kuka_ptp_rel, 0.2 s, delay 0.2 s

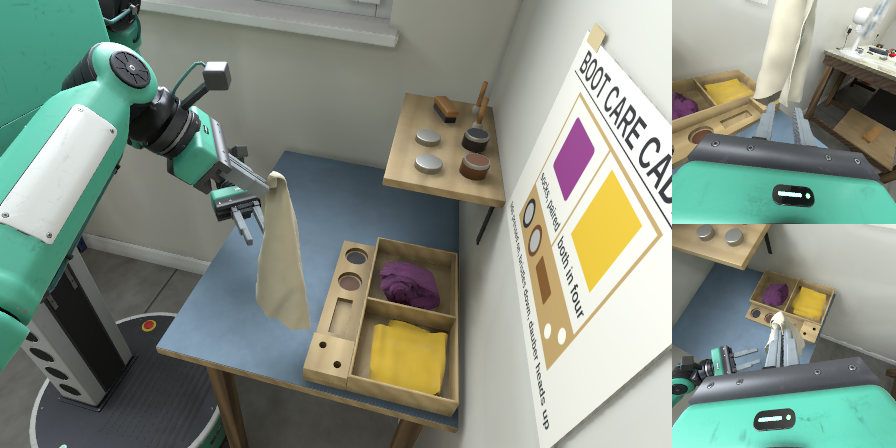R joints 77 35 -76 137 -134 85 66, 482 -30 394, 59 36 -72, 52 -85 1, 2. L joints -20 21 -18 128 54 -31 -41, 427 73 189, 66 -72 -21, -74 -67 0, 26. Torso joints 780. Base. Camera 671 -447 731, -13 74 -66, 97 23 7

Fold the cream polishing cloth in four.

R: GRIP(0.0)
L: PTP_REL {A1 1.34, A2 -1.45, A3 -0.66, A4 -1.07, A5 -1.28, A6 -0.66, A7 0.45}
